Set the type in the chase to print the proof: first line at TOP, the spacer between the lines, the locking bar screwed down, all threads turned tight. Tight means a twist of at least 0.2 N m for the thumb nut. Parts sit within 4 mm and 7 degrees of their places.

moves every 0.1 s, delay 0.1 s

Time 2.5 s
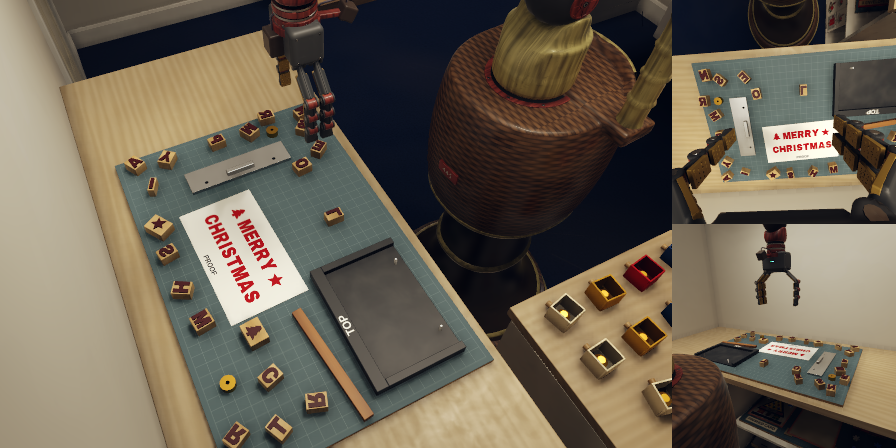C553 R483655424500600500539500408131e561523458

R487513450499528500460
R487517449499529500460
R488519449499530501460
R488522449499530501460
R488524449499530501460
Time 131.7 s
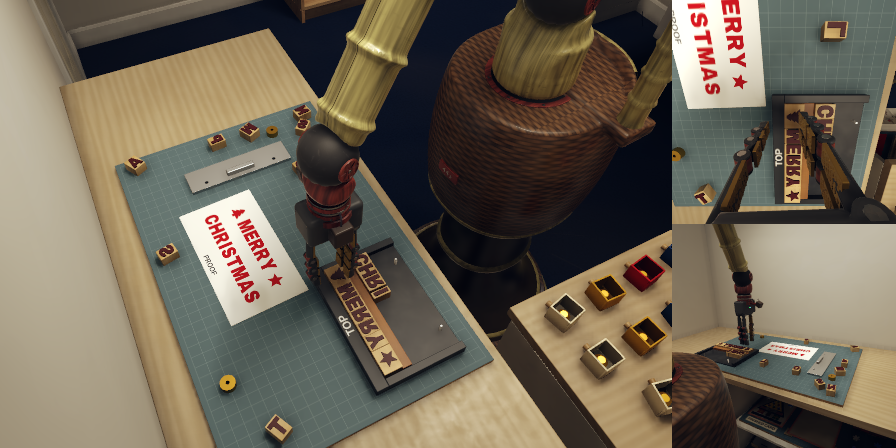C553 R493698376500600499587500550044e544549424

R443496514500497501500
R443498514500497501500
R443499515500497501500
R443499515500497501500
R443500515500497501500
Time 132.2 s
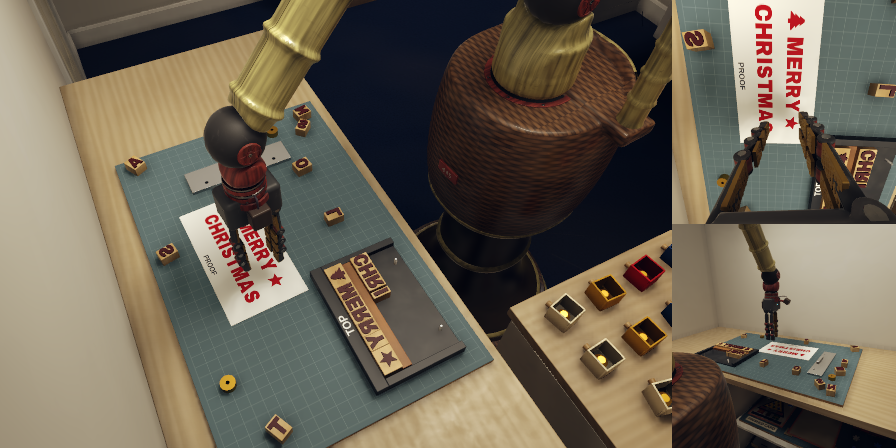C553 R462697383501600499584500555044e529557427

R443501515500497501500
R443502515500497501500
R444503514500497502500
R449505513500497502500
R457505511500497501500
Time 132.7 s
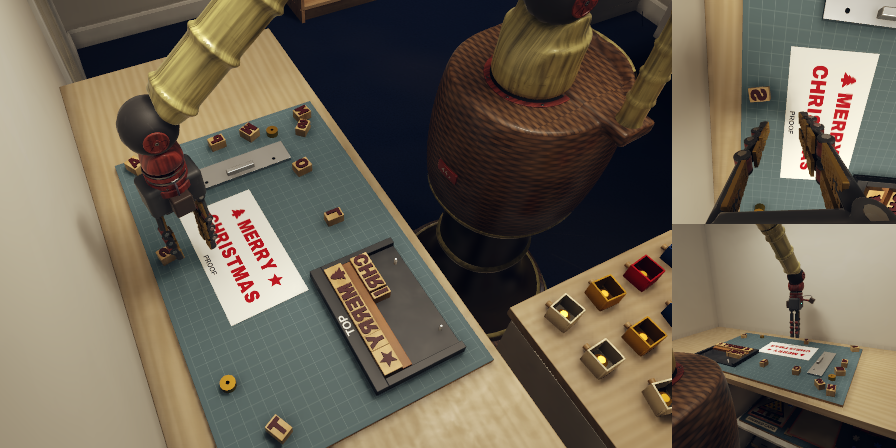C553 R435698389500600500581500559044e512571430

R469507508
R482508505
R493505502
R499500501
hold
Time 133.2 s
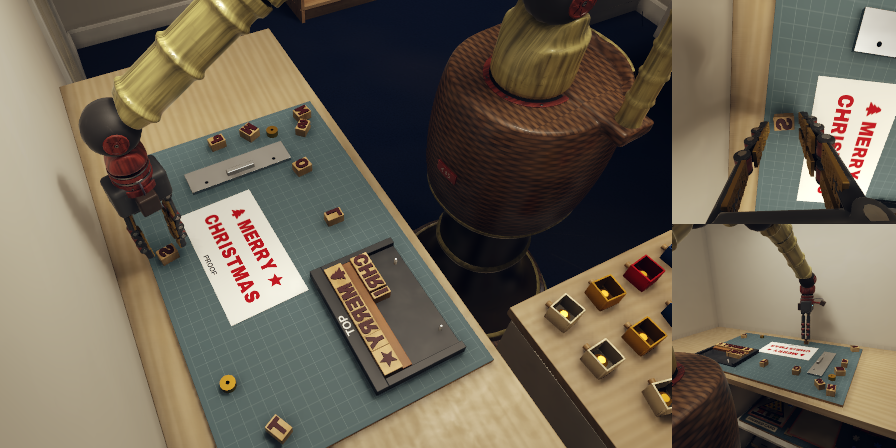C553 R419703393500600500579500561044e504582432

hold
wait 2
R501498500
R502498500
R502498500
hold
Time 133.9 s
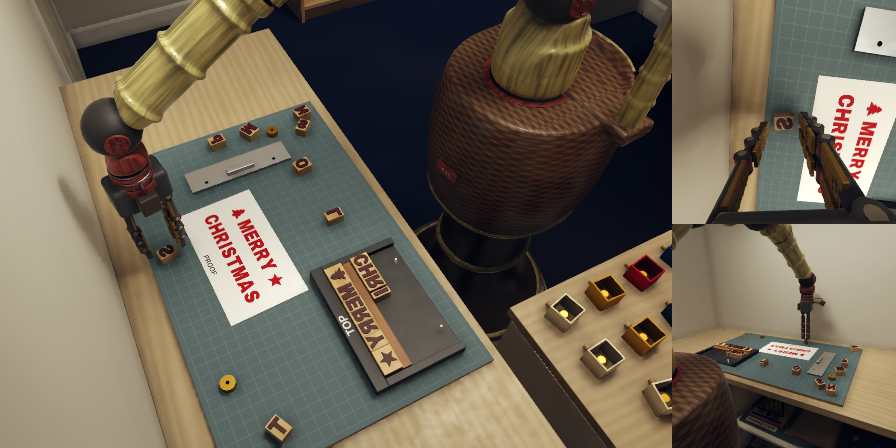C553 R419703393500600500579501561044e504582432

hold
R501501501500499500500
R501505501
R501508501
R501509500
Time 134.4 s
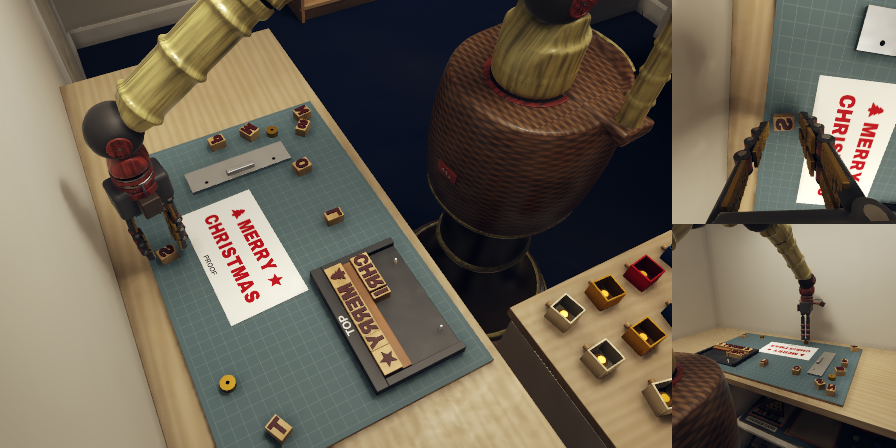C553 R420704392500600500579500562044e504583432

R501507500
R501503501
R501500501
R501498501500500501486
hold
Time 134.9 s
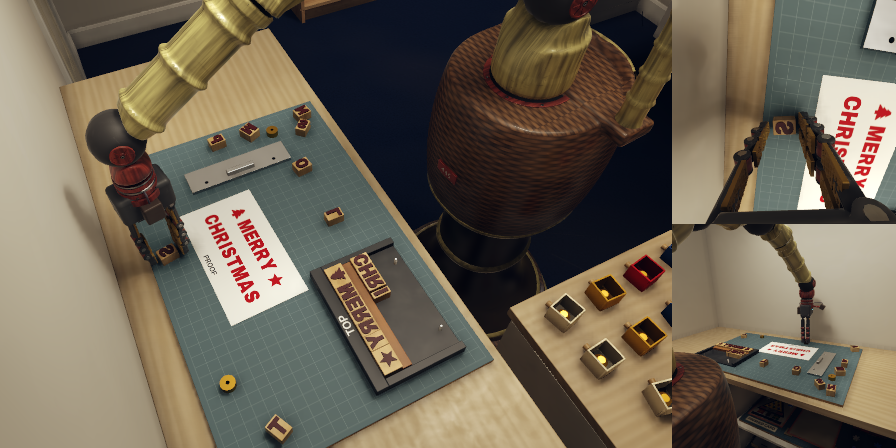C553 R420708392500600500579501562044e503585431

hold
hold
hold
hold
hold
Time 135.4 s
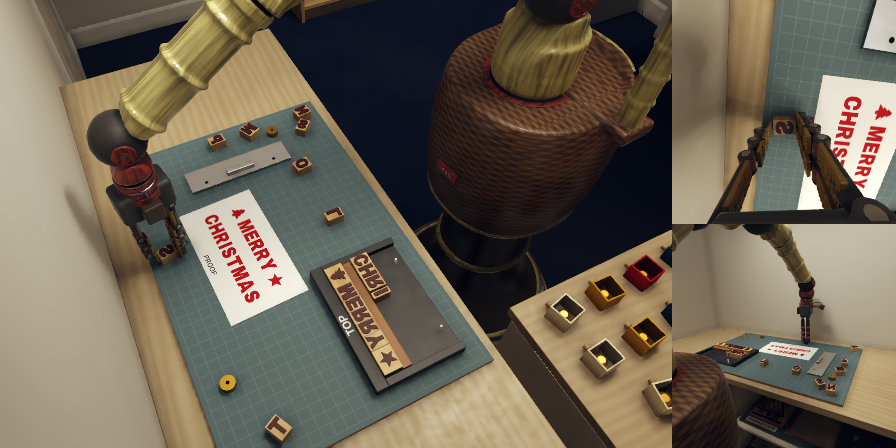C553 R420708392499600500579501562037e503585431

hold
hold
R501499501500500500495
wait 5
R501492501
R501485501
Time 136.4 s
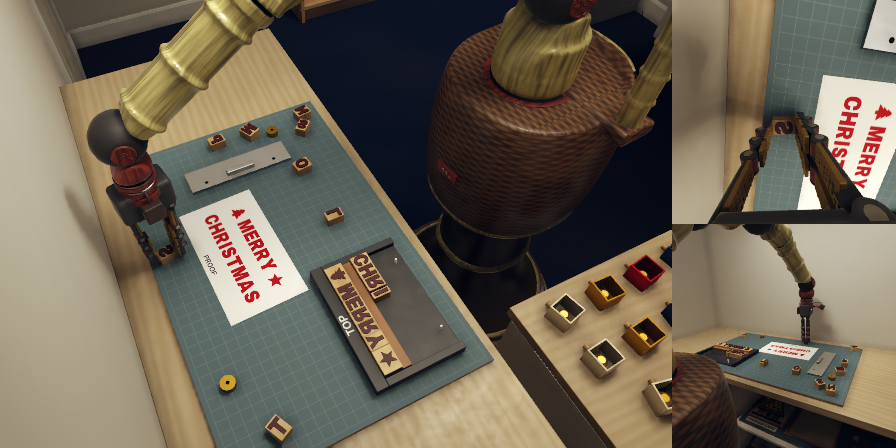C553 R420708392499600500579501562033e503585431

R501479500
R503479500
R507481499
R514484497500501499500
R528488494500502499500
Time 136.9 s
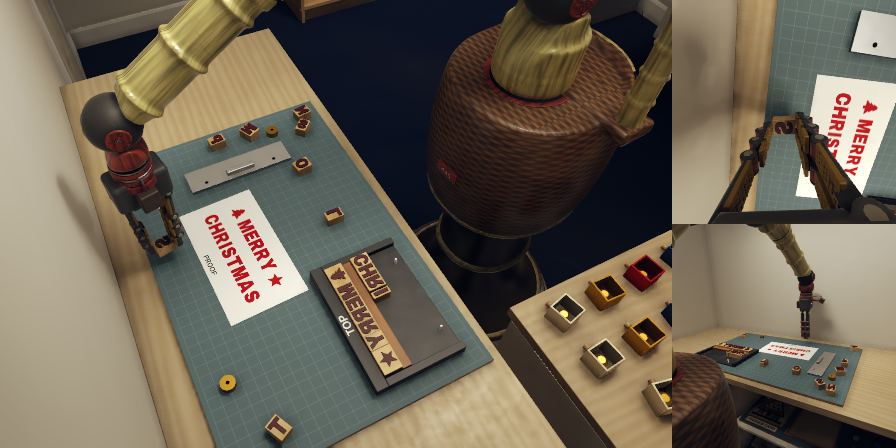C553 R421699392499600500579501562033e506579432

R540489490500502500500
R553491487500502500500
R559492485500503500500
R561494484500503499500
R560495484500503499500
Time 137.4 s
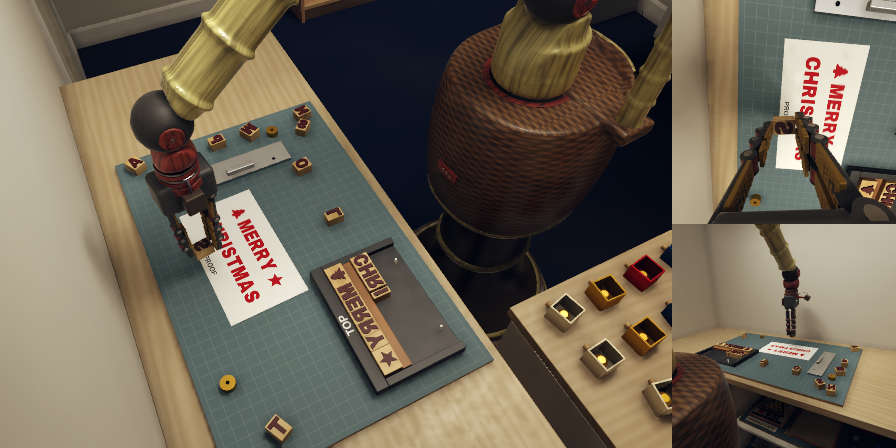C553 R443695386498600500581502558033e519564430

R559497485500503499500
R560497485500503499500
R560498485500503498500
R560498485500504498500
R559500485500504499500
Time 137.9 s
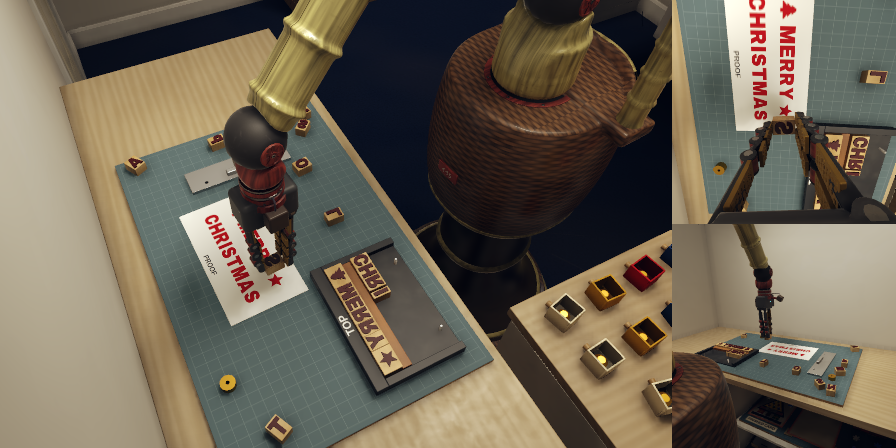C553 R474694378498600500585501553033e536553426

R559500485500503499500
R560501485499503499500
R559502485499503499500
R554504487500503499500
R546505489500502499500
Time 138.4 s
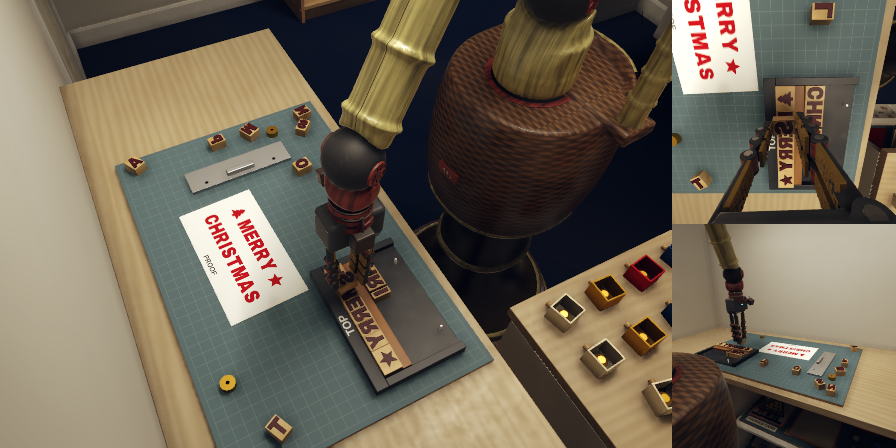C553 R506695370499600500588501548033e551547422

R532507492
R519508496499501499500
R508505499
hold
hold
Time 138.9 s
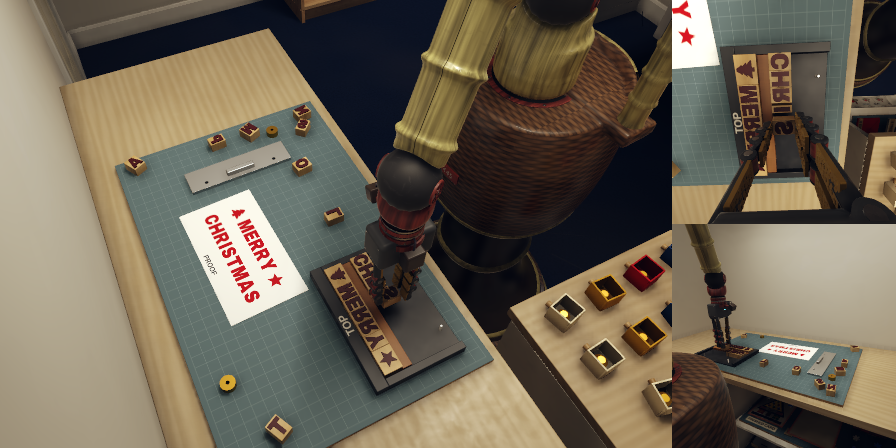C553 R521699366499600500589501546033e557547419

R501498501
hold
R500501501
R500507501
R500511502
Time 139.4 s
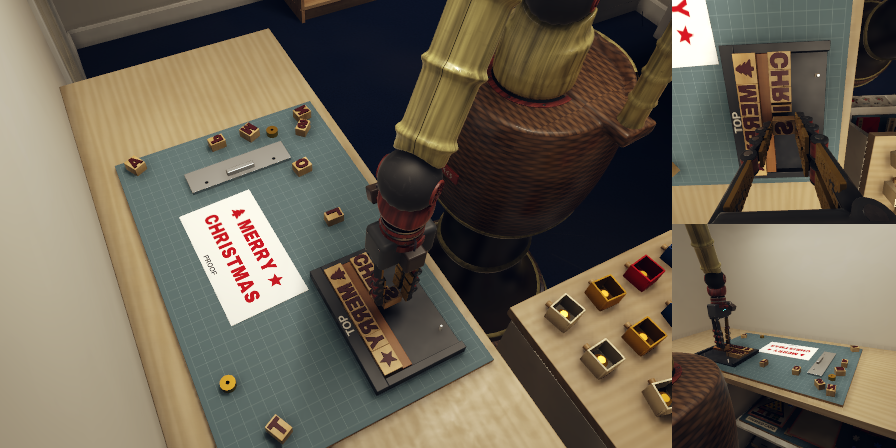C553 R521699366499600499589501546033e557547419

R501512502
R500509502
R499505503
R497502504
R496500505
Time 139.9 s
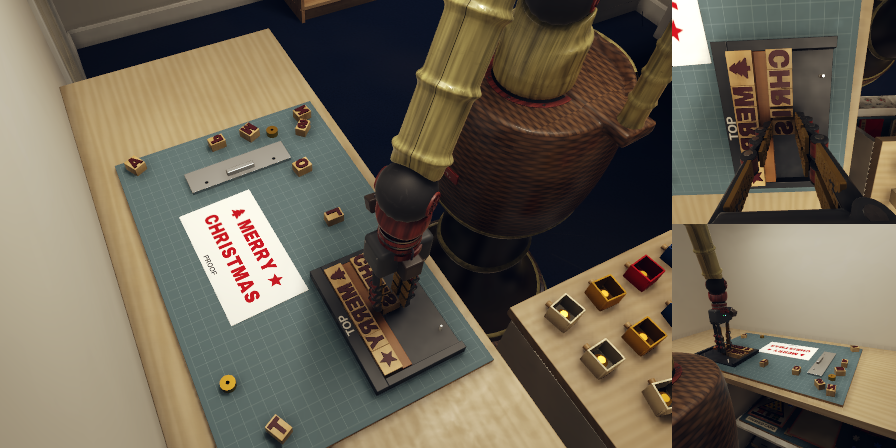C553 R521705366499600499589501546033e555550416

R497499504500499500510
R499499503500499500507
hold
hold
hold
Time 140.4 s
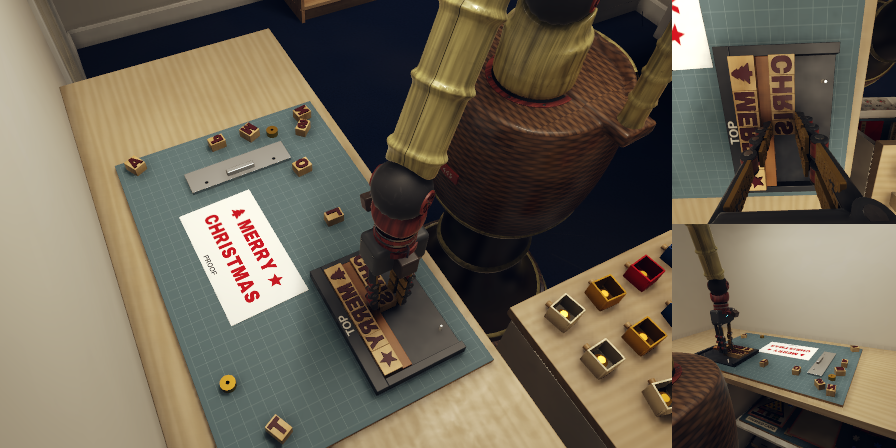C553 R520706367500600499589501546033e554551417

hold
R501498501
hold
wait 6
R500498502
hold
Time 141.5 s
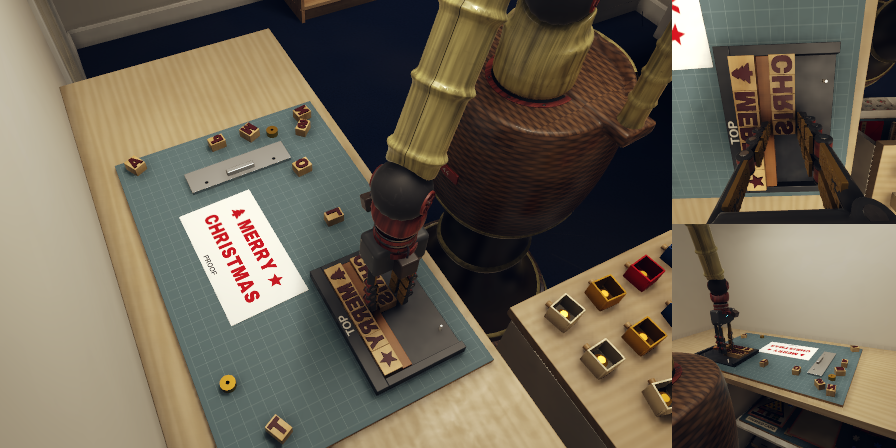C553 R520706367500600499589501546040e555551417

R500498502
hold
hold
R500491501
R500485500500501500504
R496482496500503500500
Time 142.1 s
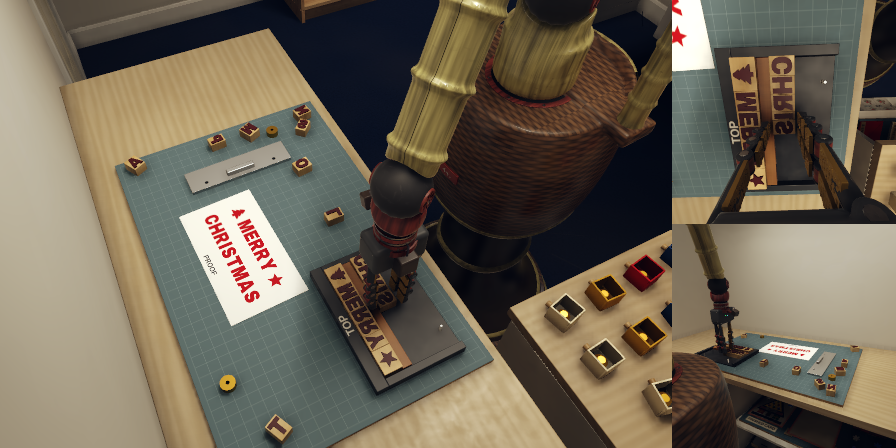C553 R519704367500600499589501546040e555550417

R491484490500507500500
R481487478500514500500
R473490467500520500500
R466493458500525500500
R462495453500529500500
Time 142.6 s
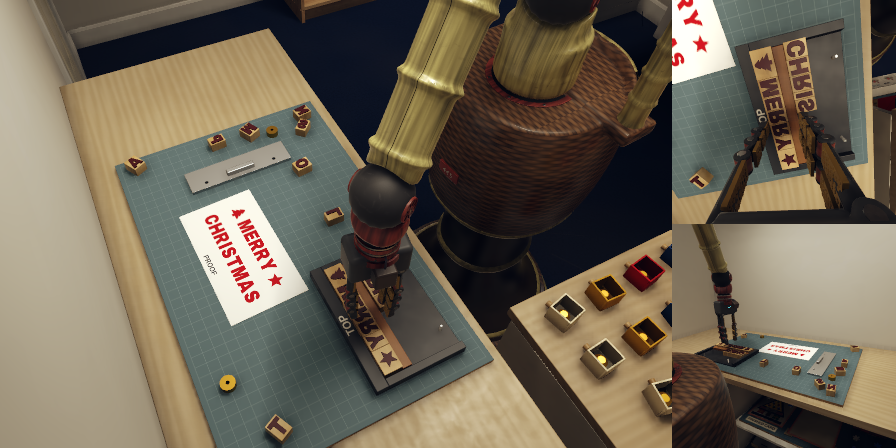C553 R511697356500600500597500524044e553550415

R460497451499530501500
R460498450499530501500
R460500451499531501500
R461502452499530501500
R464504456499527501500
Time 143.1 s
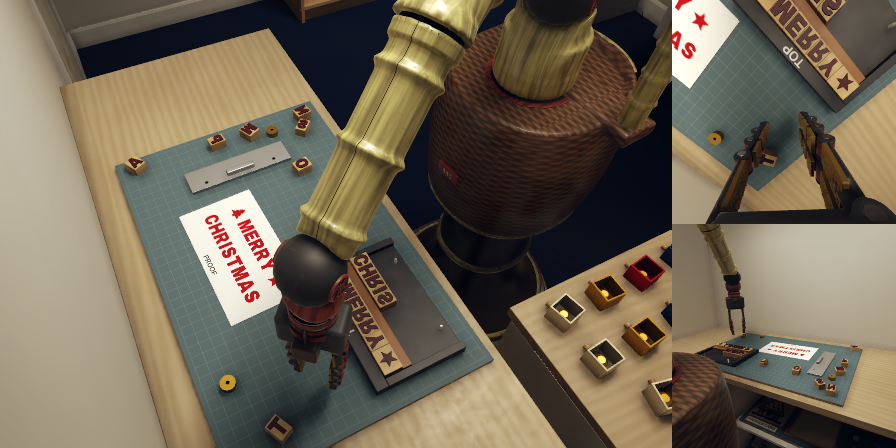C553 R490697329500600501595500469044e542567401

R469505462498523501500
R478508474498517501500
R487510485499511501500
R495506495499505501500
R499501500
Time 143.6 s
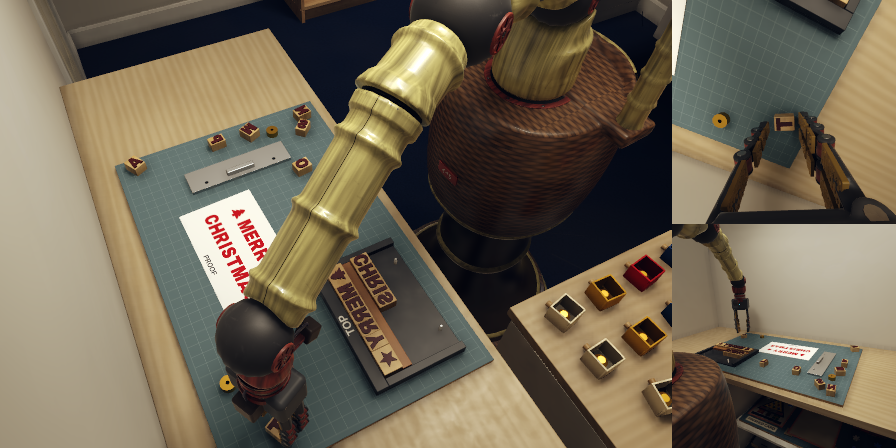C553 R477702313500600501580500440044e534586391

hold
hold
R500502501
R500506501
R501509501
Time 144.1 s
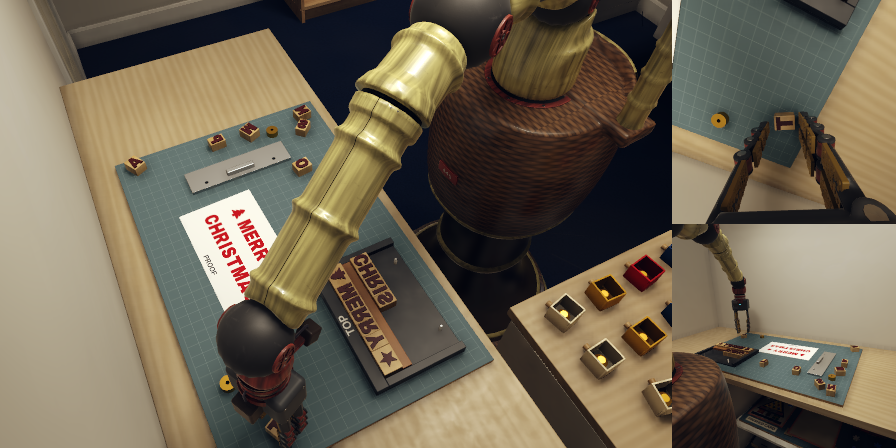C553 R477703313499600500580500440044e534587391

R501509501
R501506502
R501503502
hold
hold
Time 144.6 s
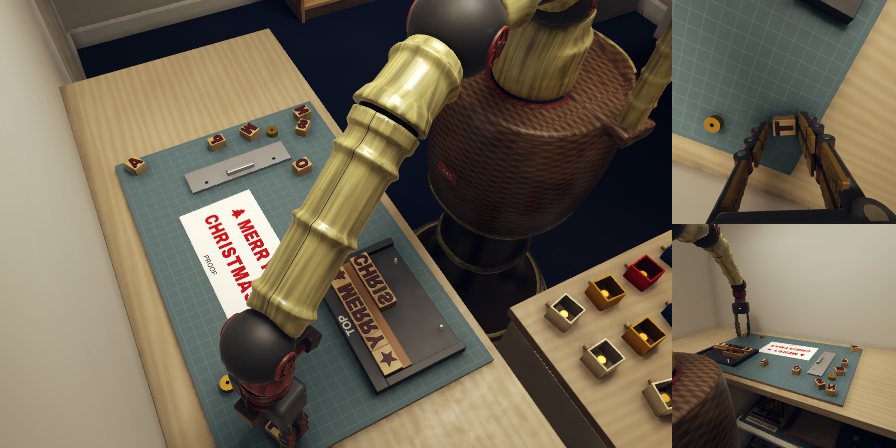C553 R477708313499600500580500440044e533590390

R500498501500500500486
hold
hold
hold
hold
hold
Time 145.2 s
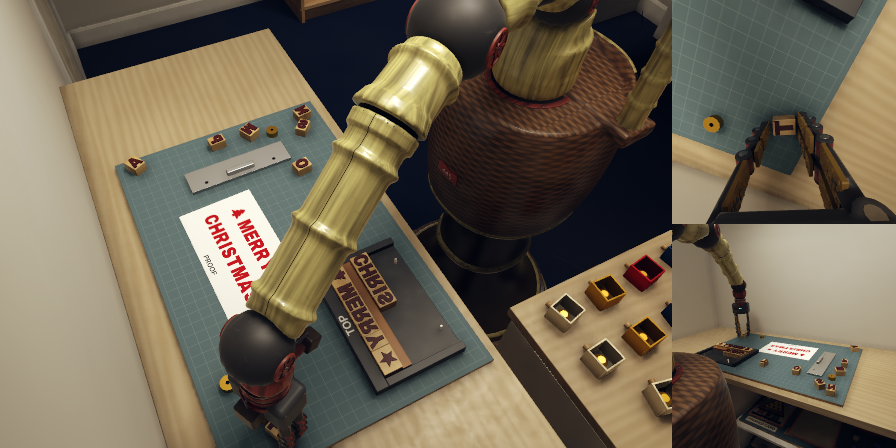C553 R477708313499600500580500440039e533591390

hold
hold
R501498502500500500495
hold
hold
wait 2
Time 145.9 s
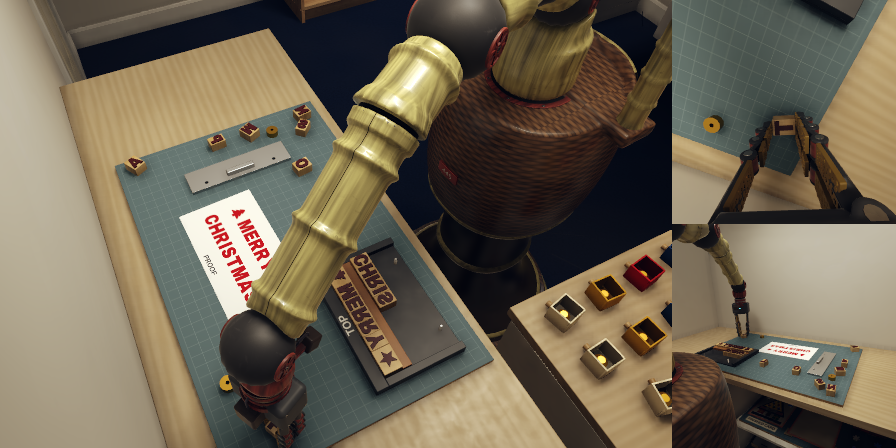C553 R477708313499600500580500440033e533590390

R500492501
R500485501
R500478501
R502477503500499500500
R505479506500496500500
R511483512500493500500
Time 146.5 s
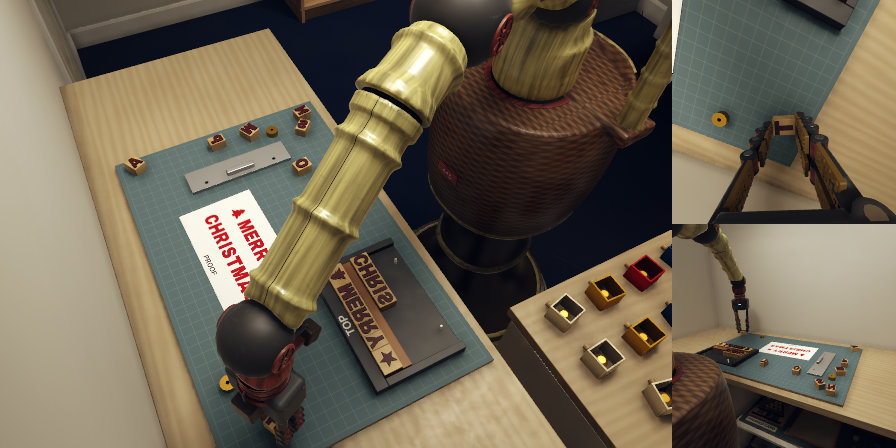C553 R477701313499600500580500441033e534586391

R520486522500487500500
R530488532500480500500
R538490540500475499500
R543492545501472499500
R544495546501470499500
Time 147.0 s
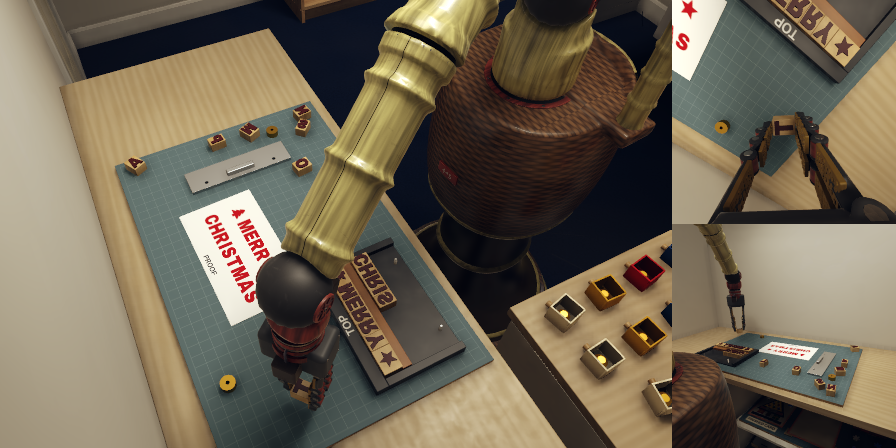C553 R487695323499600499592501461033e541568399

R545498546501470500500
R545500546501470500500
R544501546501470499500
R539502542501472499500
R534505536501477499500
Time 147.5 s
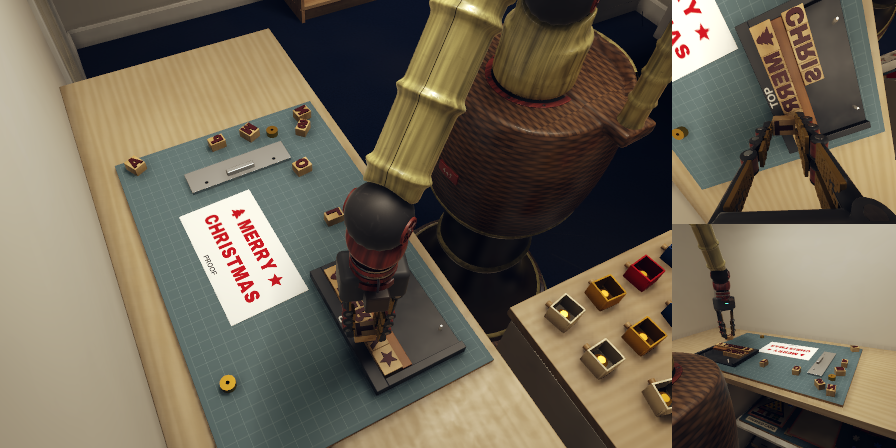C553 R512695350499600499598502520033e554551413

R524509525501484499500
R515510516501490499500
R506506508500495500500
R502501503500498500500
hold
